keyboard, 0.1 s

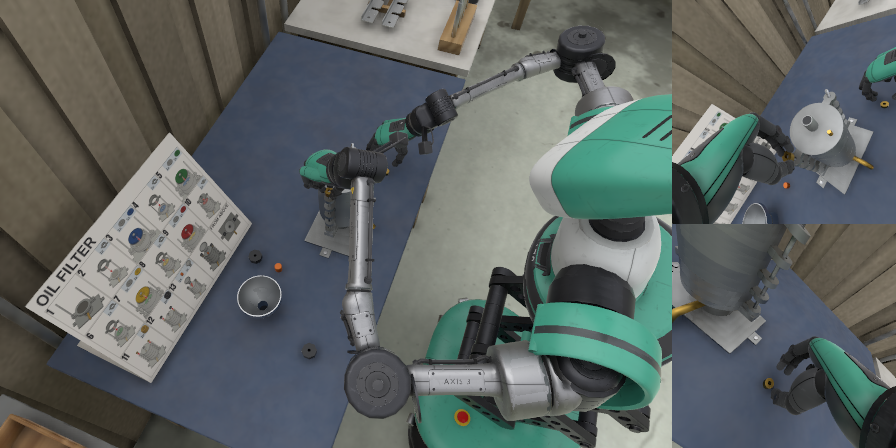R 124 985 791, 0 100 -1, -97 0 22, 28, tips 15 25 124, 24 68 125, 6 69 125, -10 40 66, -22 39 59. L -17 812 580, -2 100 0, 62 1 -79, 9, tips 13 -33 125, 24 -57 125, 6 -58 125, -10 -43 56, -22 -42 51. Base. Camera 1810, 0 85 52, 100 1 0

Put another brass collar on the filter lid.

R> f3 s1 x1 L> f2 k1 x9
